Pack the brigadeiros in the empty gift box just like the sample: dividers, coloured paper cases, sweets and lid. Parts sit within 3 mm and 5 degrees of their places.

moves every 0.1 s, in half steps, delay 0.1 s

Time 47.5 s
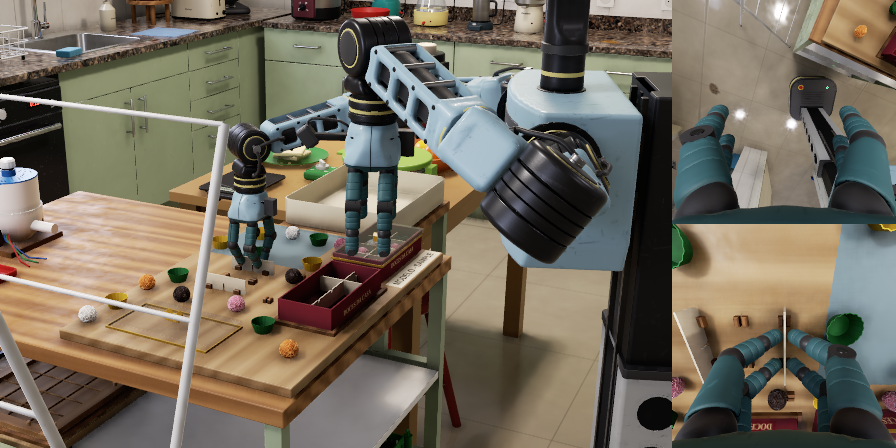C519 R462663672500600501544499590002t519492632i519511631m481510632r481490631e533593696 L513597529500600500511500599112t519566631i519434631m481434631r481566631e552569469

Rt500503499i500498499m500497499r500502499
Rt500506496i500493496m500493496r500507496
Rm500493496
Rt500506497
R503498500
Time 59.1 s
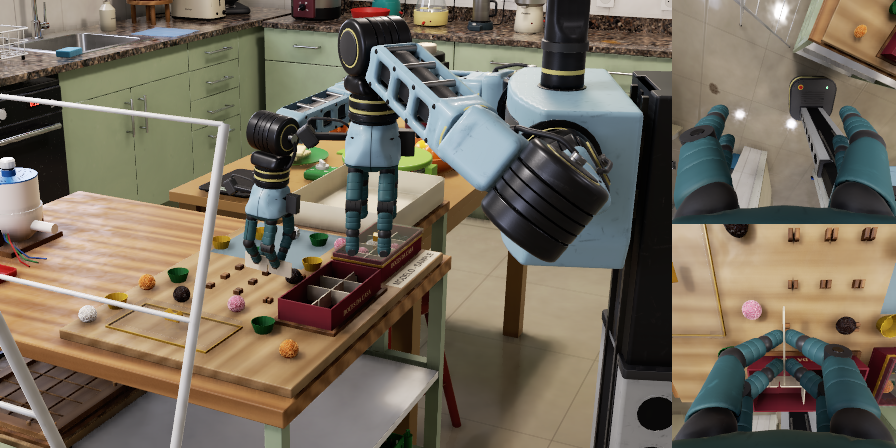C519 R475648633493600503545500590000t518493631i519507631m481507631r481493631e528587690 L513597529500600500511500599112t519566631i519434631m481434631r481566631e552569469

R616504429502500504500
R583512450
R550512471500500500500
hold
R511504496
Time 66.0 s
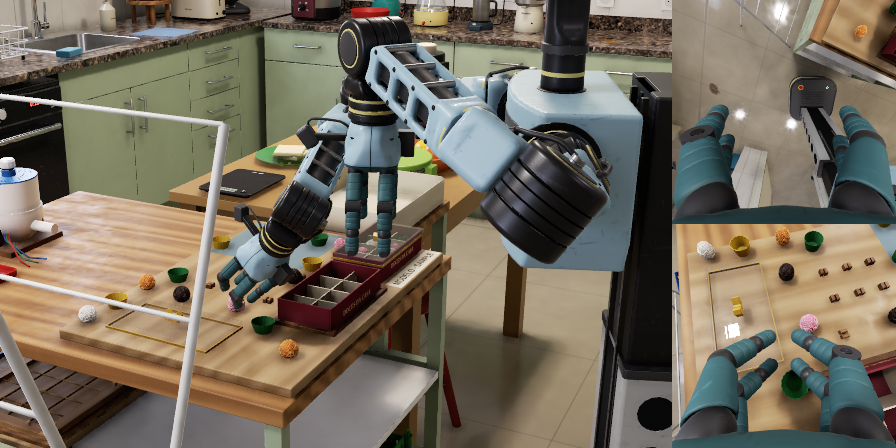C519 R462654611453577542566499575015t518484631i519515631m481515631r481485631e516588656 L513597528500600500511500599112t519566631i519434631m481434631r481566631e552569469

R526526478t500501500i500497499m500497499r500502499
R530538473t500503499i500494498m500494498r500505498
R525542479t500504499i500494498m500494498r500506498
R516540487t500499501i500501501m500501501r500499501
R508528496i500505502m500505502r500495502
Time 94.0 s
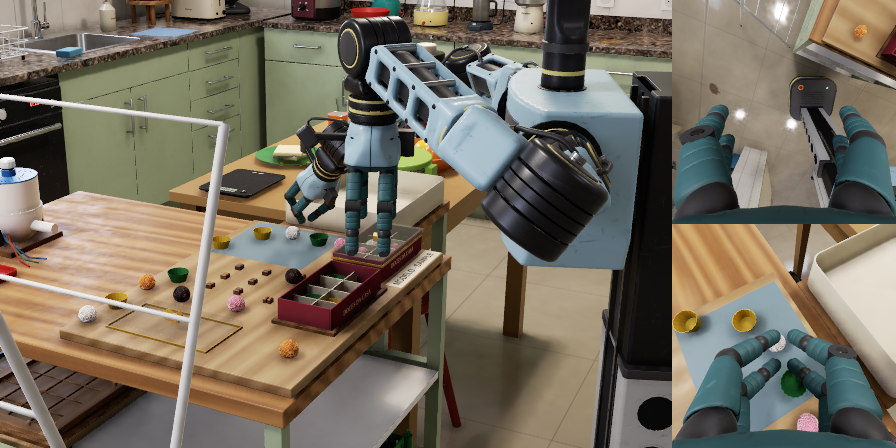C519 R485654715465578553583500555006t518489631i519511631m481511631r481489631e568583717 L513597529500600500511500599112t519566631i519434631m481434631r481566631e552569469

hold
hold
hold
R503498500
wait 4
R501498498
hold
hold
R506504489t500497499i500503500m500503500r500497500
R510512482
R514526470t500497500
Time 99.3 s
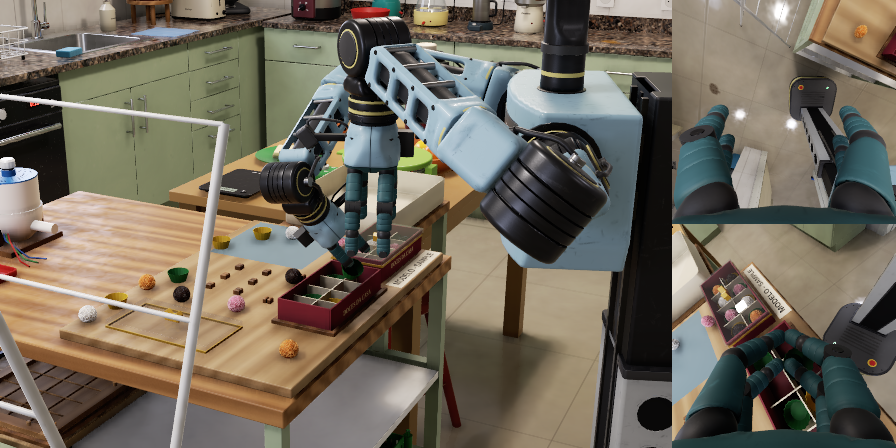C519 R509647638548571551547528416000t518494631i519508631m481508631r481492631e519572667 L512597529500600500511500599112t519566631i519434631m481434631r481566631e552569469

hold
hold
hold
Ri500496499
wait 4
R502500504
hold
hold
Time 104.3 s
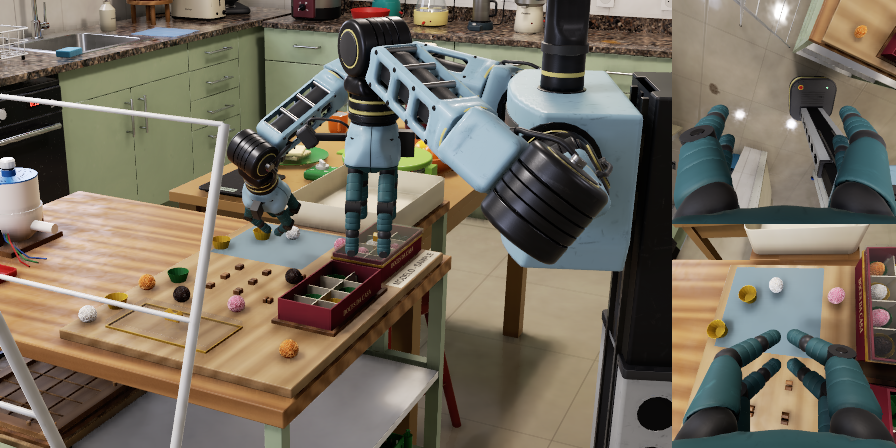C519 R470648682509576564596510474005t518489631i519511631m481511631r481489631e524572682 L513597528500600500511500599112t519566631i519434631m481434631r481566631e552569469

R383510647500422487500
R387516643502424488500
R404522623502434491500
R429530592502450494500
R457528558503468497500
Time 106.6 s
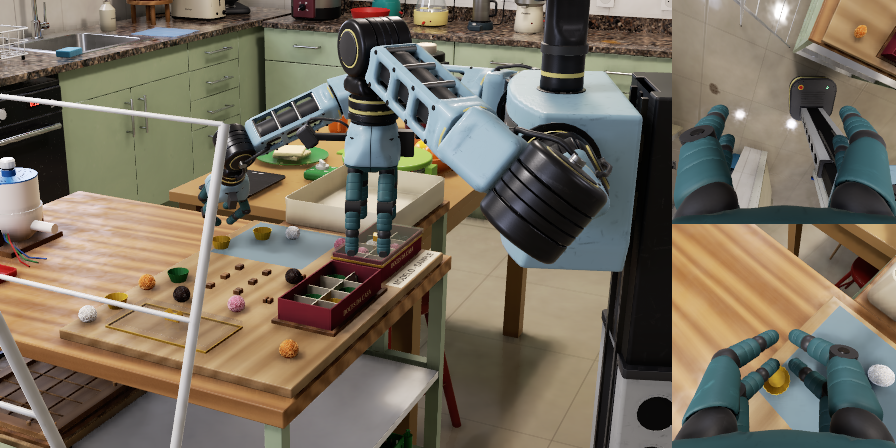C519 R444655713480577560595499532010t518487631i519513631m481513631r481487631e526584687 L513597529500600500511500599112t519566631i519434631m481434631r481566631e552569469

R523542475
R514538486
R507526495
hold
R503504500
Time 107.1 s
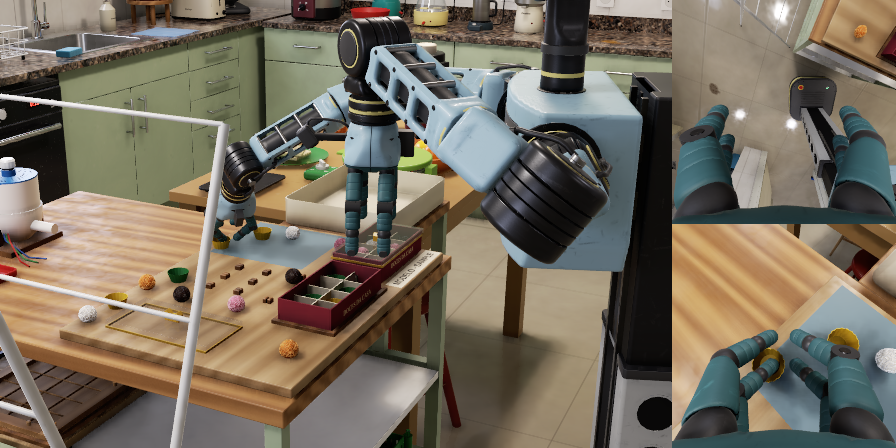C519 R447662709480577560595499532011t518486631i519514631m481514631r481486631e526586687 L512597529500600500511500599112t519566631i519434631m481434631r481566631e552569469

hold
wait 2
Rt500505500i500495500m500495500r500505500
hold
Rt500505500m500495500
Rt500505500i500495500m500495500r500505500
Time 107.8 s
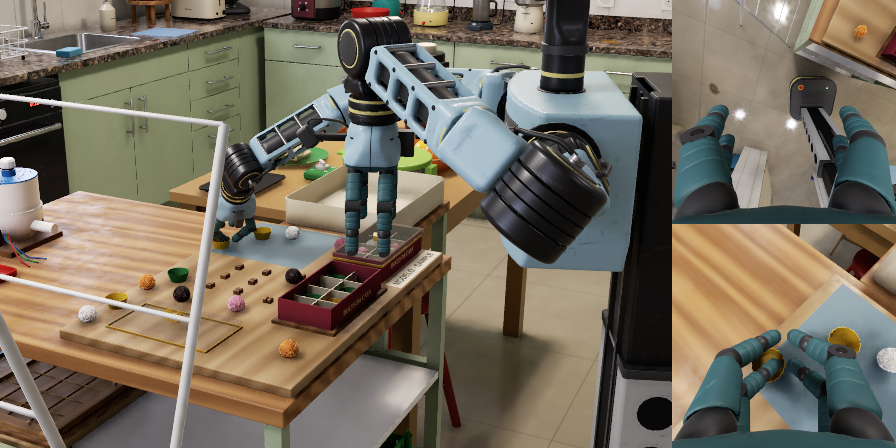C519 R447663709480577560595499532004t518490631i519510631m481510631r481489631e526587687 L512597529500600500511500599112t519566631i519434631m481434631r481566631e552569469

Rt500505500i500495500m500495500r500505500
Ri500495500m500495500r500505500
Rt500502499i500497498m500496498r500503498
Rm500497498
R503496500i500498498
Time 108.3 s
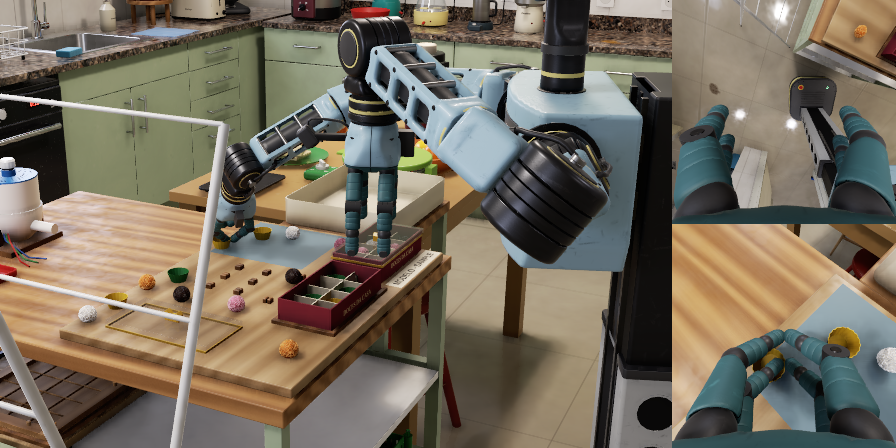C519 R447663709480577560595499532000t518494631i519507631m481507632r481492631e526587687 L513597529500600500511500599112t519566631i519434631m481434631r481566631e552569469

R503484500r500503499
R507466495
R527450468503502497500
R553442432504506493500
R579444399505508488500
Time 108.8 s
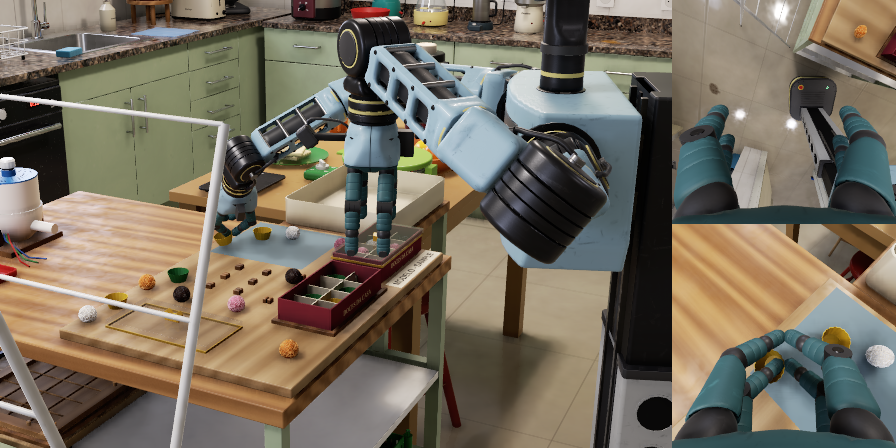C519 R449658706481577560595499532000t518494631i519508631m481507631r481492631e527584689 L512597529500600500511500599112t519566631i519434631m481434631r481566631e552569469

R596450377507510485500
R607456365508510484500
R612460359508512481500e486464470
R613462357508512481500
R615464359508512481500
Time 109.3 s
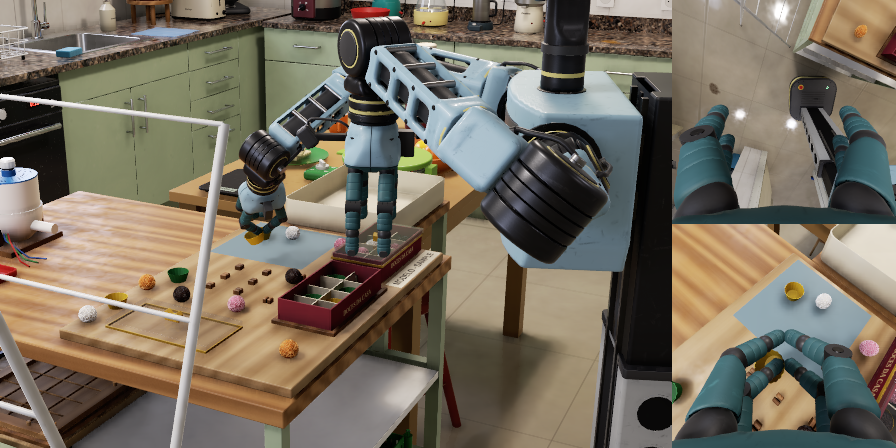C519 R467649682492576565596489525000t518494631i519508631m481507631r481492631e528575689 L513597529500600500511500599112t519566631i519434631m481434631r481566631e552569469

R615464359508512481500
R613470357507512479500e468480429
R611482363507512479500e465482414
R603500372505510481500e467478402
R580520403504508485500e472492415
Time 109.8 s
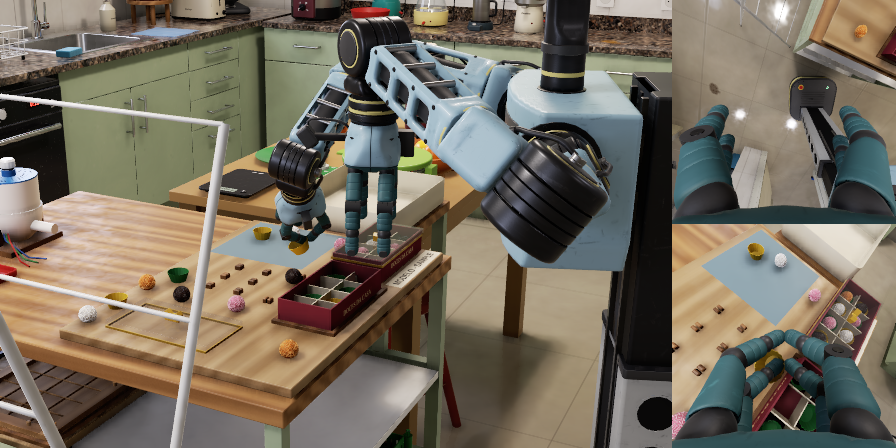C519 R489643654505573568596477518000t518494631i519508631m481507631r481492631e522570678 L513597529500600500511500599112t519566631i519434631m481434631r481566631e552569469

R555532437
R531530469
R515518489500504497500
hold
R503502500
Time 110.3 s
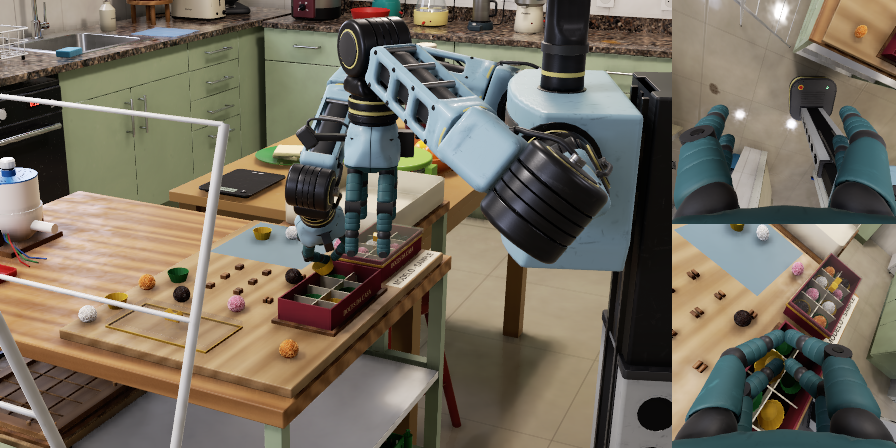C519 R497647643511571569595471514000t518494631i519508631m481507631r481492631e519570666 L512597528500600500511500599112t519566631i519434631m481434631r481566631e552569469

hold
hold
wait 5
R503500503
R502500504
hold
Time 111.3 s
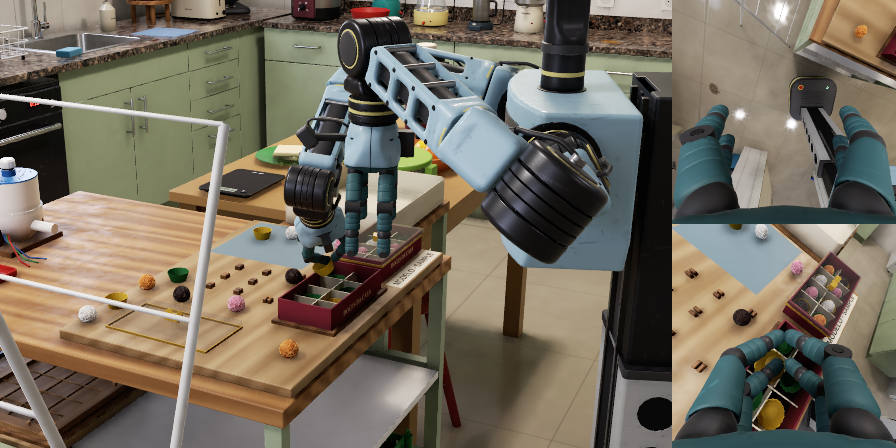C519 R498648643512571569595471514000t518494631i519508631m481507631r481492631e518571666 L513597528500600500511500599112t519566631i519434631m481434631r481566631e552569469

hold
hold
R507504504
R512514505
R512528505
R509540505
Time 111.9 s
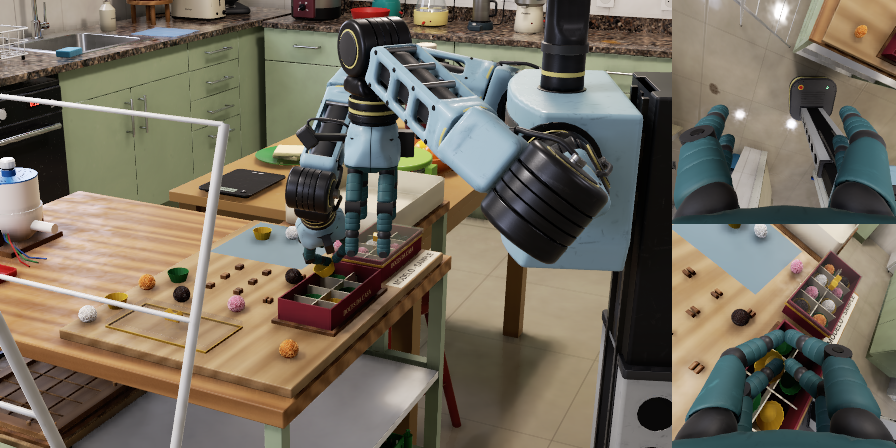C519 R498649644512571569595471514000t518494631i519508631m481507631r481492631e519571666 L513597528500600500511500599112t519566631i519434631m481434631r481566631e552569469

R505544504
R500542503
R497534500
R494524501
hold
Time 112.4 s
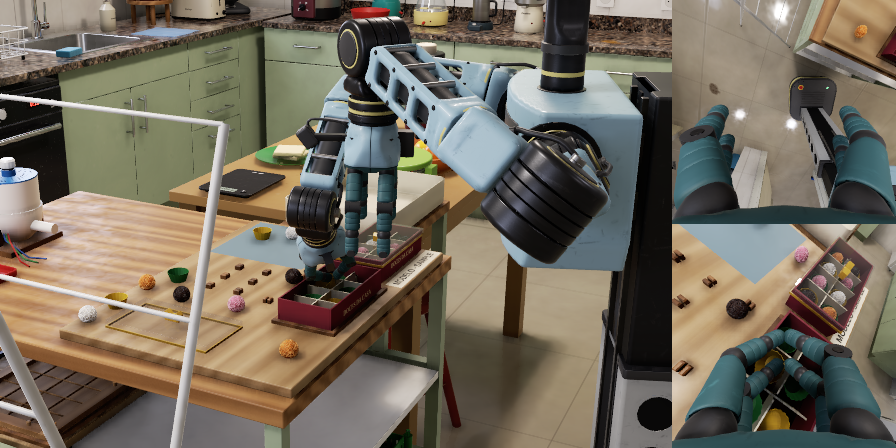C519 R498657644512571569595471514000t518494631i519508631m481507631r481492631e517575665 L512597528500600500511500599112t519566631i519434631m481434631r481566631e552569469

hold
hold
R502500501
hold
hold
hold
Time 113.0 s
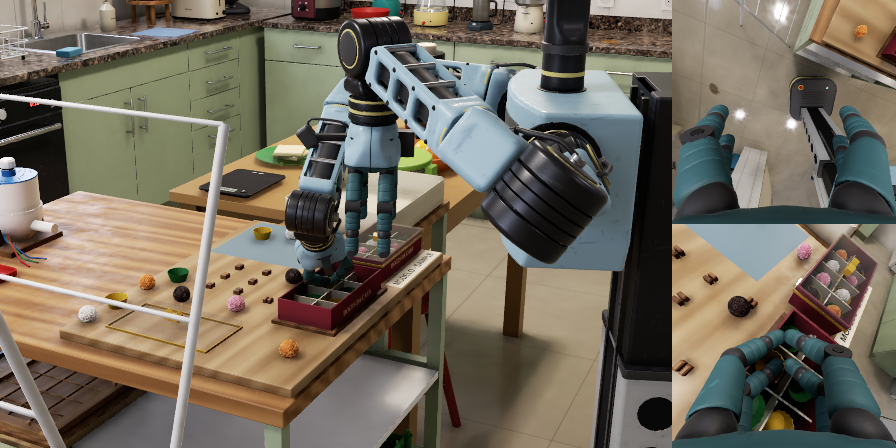C519 R498658644512571569595471514000t518494631i519508631m481507631r481492631e517577665 L513597528500600500511500599112t519566631i519434631m481434631r481566631e552569469

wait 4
Rt500500499m500498499r500502499
Rt500498500i500500499m500500499r500500499
Rt500496500i500503500m500503500r500498500
Rt500496500m500504500r500497500
Ri500503501
hold
hold
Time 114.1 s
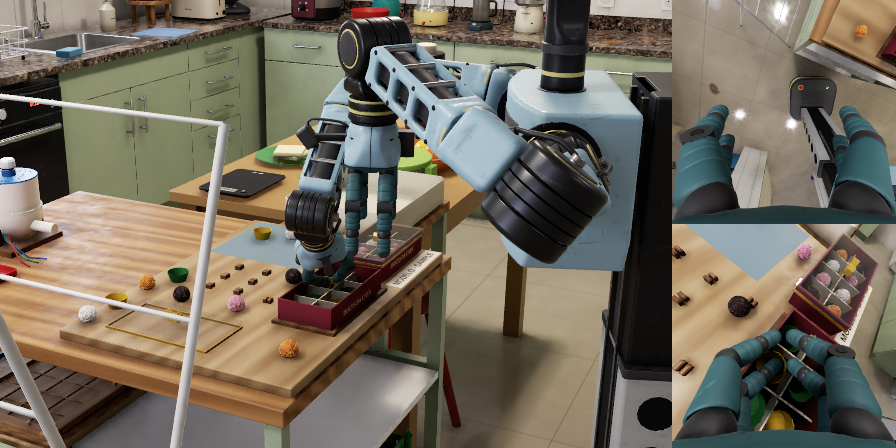C519 R498658644512571569595471514004t518489631i519510631m481511631r481490631e517577664 L512597528500600500511500599112t519566631i519434631m481434631r481566631e552569469

hold
R502492501
R502476501
R489456504499490502500
R465436508499474504500
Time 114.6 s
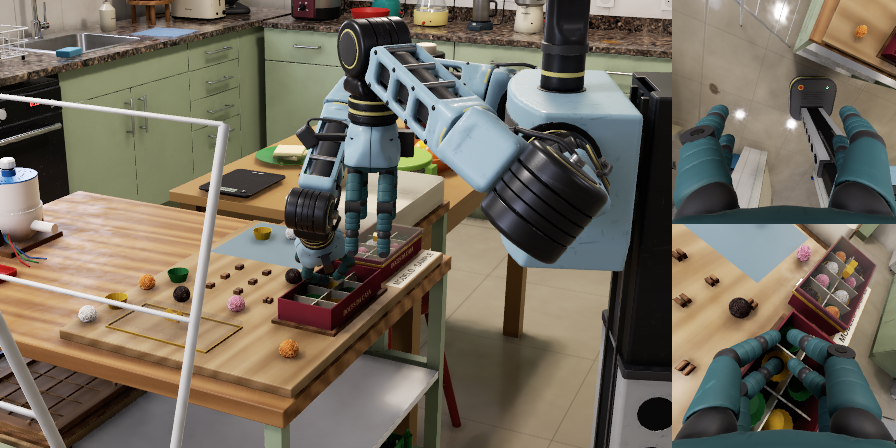C519 R497656644511571569595471514005t518489631i519511631m481511631r481489631e517576665 L512597528500600500511500599112t519566631i519434631m481434631r481566631e552569469

R429436514496450507500
R391452522494424511500
R361474527491404514500
R342490530489392514500
R334498531486386514500e532498581
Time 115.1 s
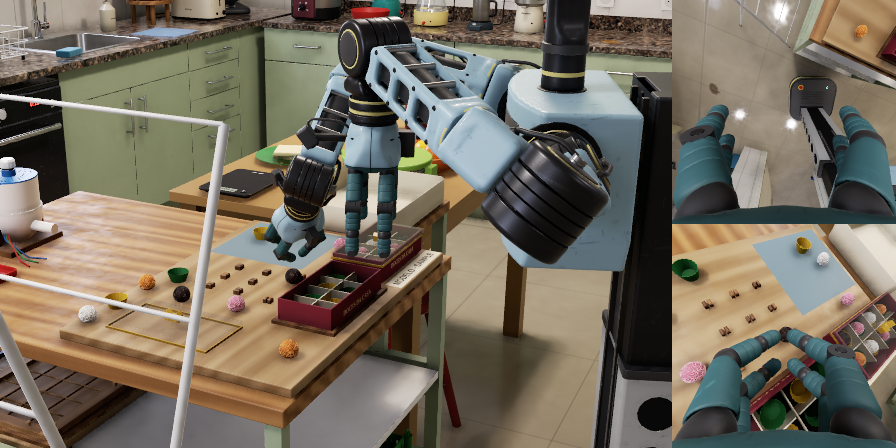C519 R479647647479574564582478553005t518489631i519511631m481511631r481489631e520568669 L513597528500600500511500599112t519566631i519434631m481434631r481566631e552569469

R334502531483384512500e539526603
R334504534481382510500e541542601
R332506537481382507500
R343510539482390506500
R360512534483404504500
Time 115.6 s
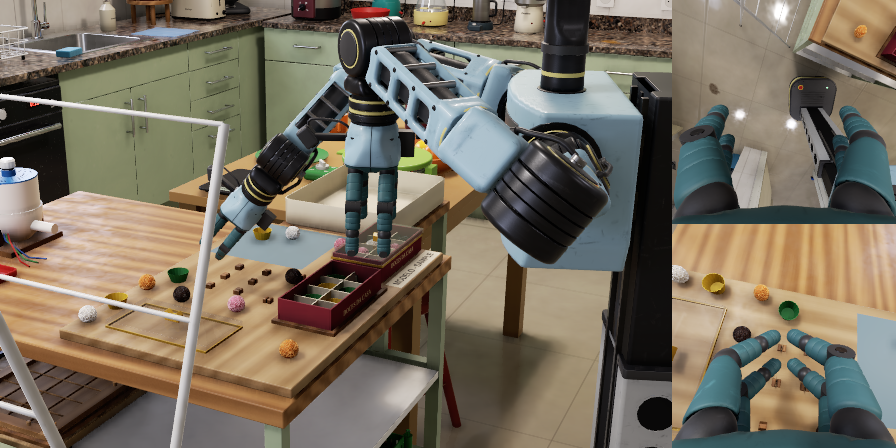C519 R444649652442578521522490597005t518489631i519511631m481511631r481489631e527571686 L513597529500600500511500599112t519566631i519434631m481434631r481566631e552569469

R378512529485416506500
R400514524488434505500
R424520520489450507500
R452520514492470506500
R477516509
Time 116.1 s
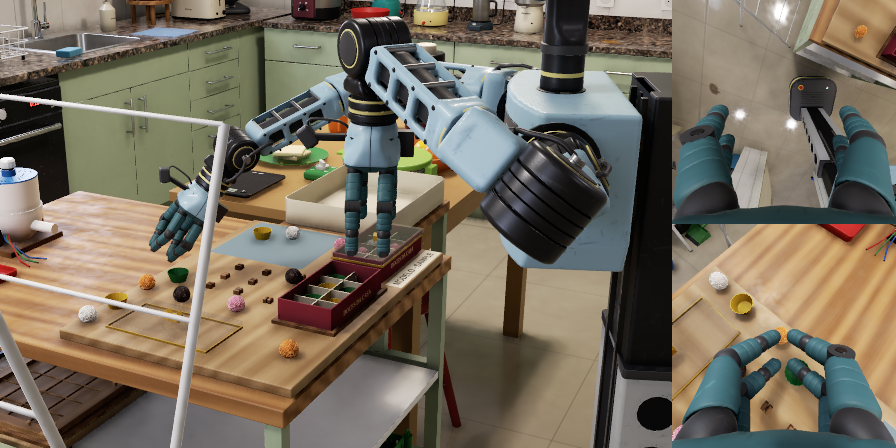C519 R423652655440579484473499596005t518489631i519511631m481511631r481489631e525582686 L512597529500600500511500599112t519566631i519434631m481434631r481566631e552569469

R493508505497494503500
hold
R502500501
hold
hold
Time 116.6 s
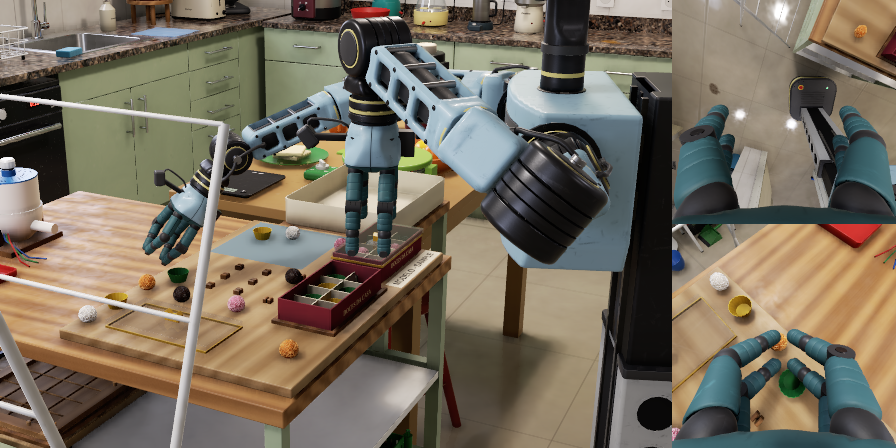C519 R421654656440577480469500595005t518489631i519511631m481511631r481489631e525587685 L513597529500600500511500599112t519566631i519434631m481434631r481566631e552569469

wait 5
R503498500
hold
hold
R513504500t500497500i500503500m500503500r500497500
R524510502
R537524502
R543536502
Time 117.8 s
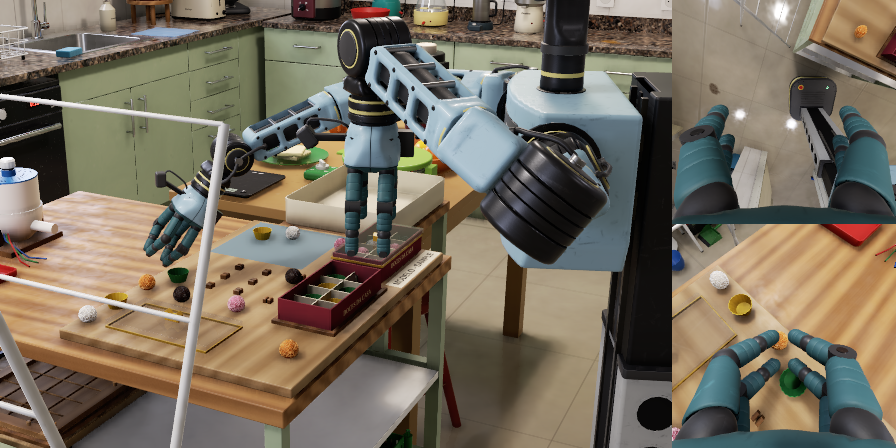C519 R422655656440577481469500595009t518487631i519512631m481513631r481487631e525587686 L512597528500600500511500599112t519566631i519434631m481434631r481566631e552569469

R536542501
R523540501
hold
R506514499
hold
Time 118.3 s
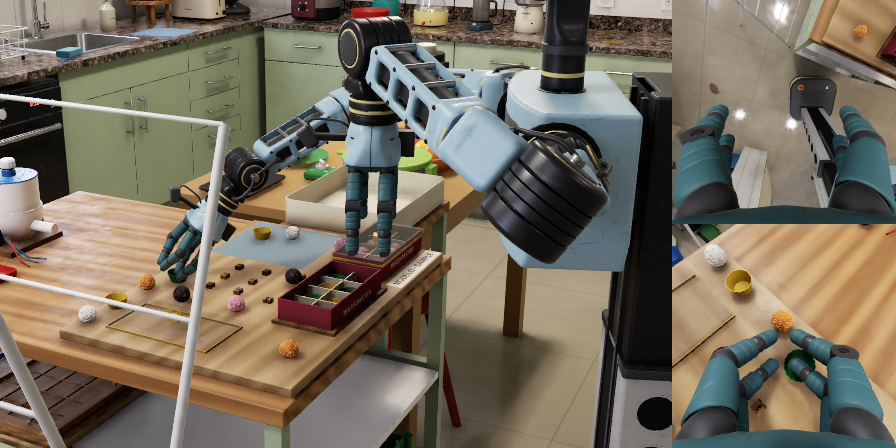C519 R427662656440577480469500595011t518486631i519514631m481514631r481486631e527587689 L513597529500600500511500599112t519566631i519434631m481434631r481566631e552569469

hold
hold
Rt500504500i500495500m500495500r500505500
hold
Ri500495500r500505500
Rt500504500i500495500m500495500r500505500
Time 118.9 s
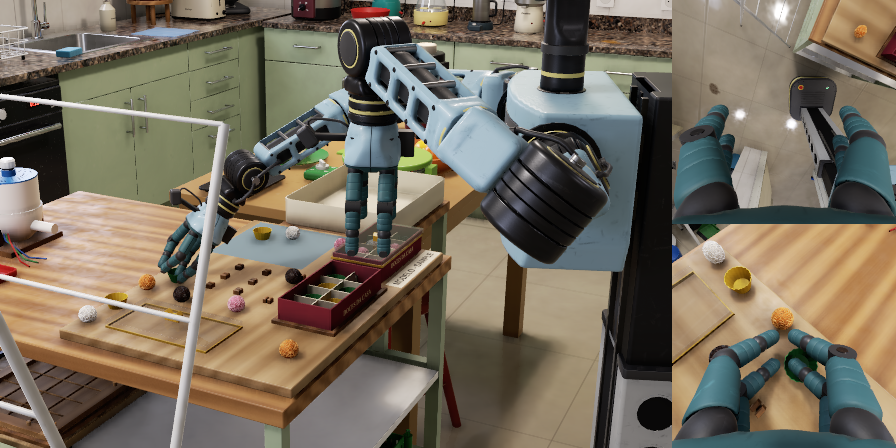C519 R427663656440577480469500595006t518489631i519511631m481511631r481489631e527588689 L513597529500600500511500599112t519566631i519434631m481434631r481566631e552569469

Rt500504500i500495500m500495500r500505500
Rt500504500m500495500r500505500
Rt500504501i500497500m500501500r500500499
Rt500501499i500496498m500496498r500504498
hold
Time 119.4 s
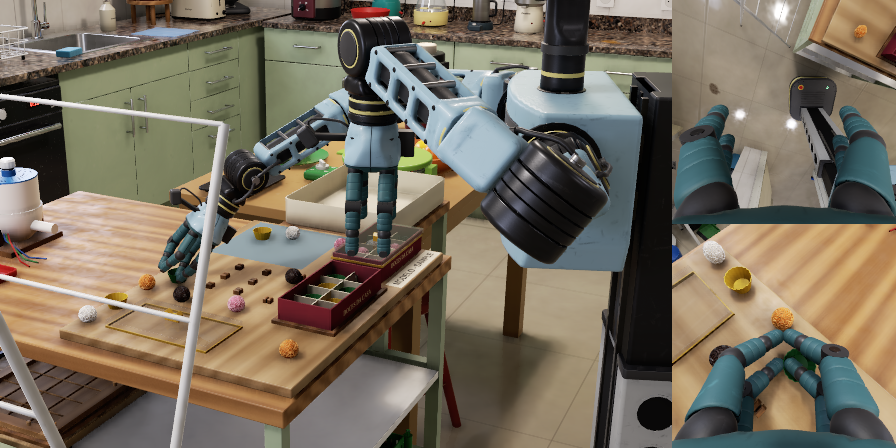C519 R427663656440577480469500595000t518493631i519507632m481508632r481492632e527588689 L513597529500600500511500599112t519566631i519434631m481434631r481566631e552569469

hold
R504496501
R504482501
R510466498500494500500
R538450479496476499500
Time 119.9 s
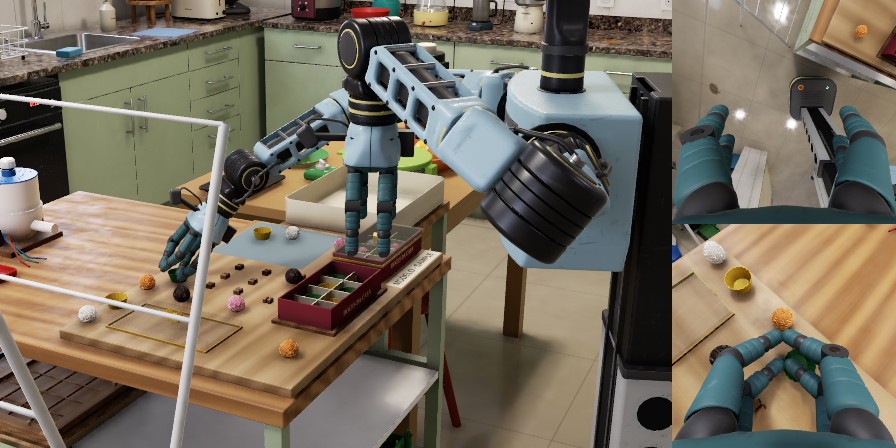C519 R428662656440578480469500595000t518492631i519505631m481508631r481493631e527587689 L512597529500600500511500599112t519566631i519434631m481434631r481566631e552569469

R574442458491452498500
R610444436488428495500
R633448421485412493500
R645452412484402492500e545518545
R649456408483396489500
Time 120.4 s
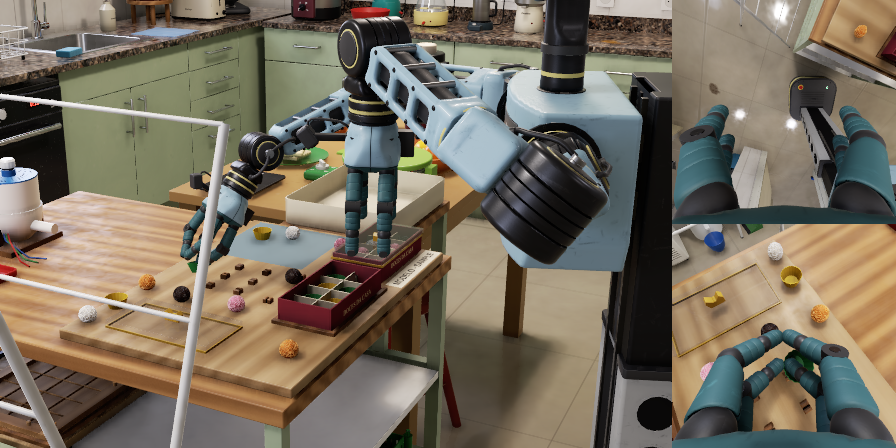C519 R442653648451578460441505581000t518492631i519505631m481508631r481493631e535586699 L513597529500600500511500599112t519566631i519434631m481434631r481566631e552569469

R652458405485394487500
R653460403487394484500
R653464403488396483500
R653468403493396481500
R650482404495398481500e453508453
